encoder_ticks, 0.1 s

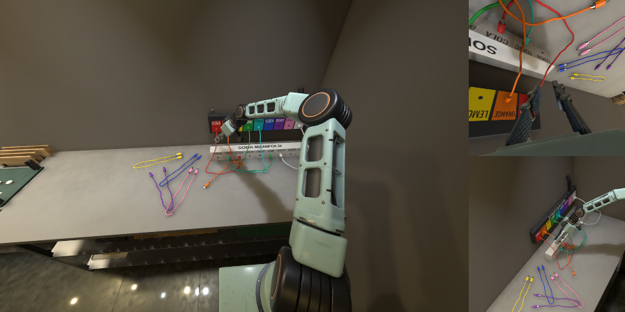R joints 25 57 48 81 -23 26 -32, 730 162 204, 42 45 -79, -73 68 -1, 29. Torso joints 416. Base. Head -4 44. Camera 2 129 756, 72 -5 -69, -7 -100 0
2330,2695,2591,2972,1782,2348,1680,29,416,0,0,2048,2003,2548

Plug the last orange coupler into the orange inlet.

2363,2739,2656,2958,1771,2418,1564,30,416,0,0,2048,2005,2550
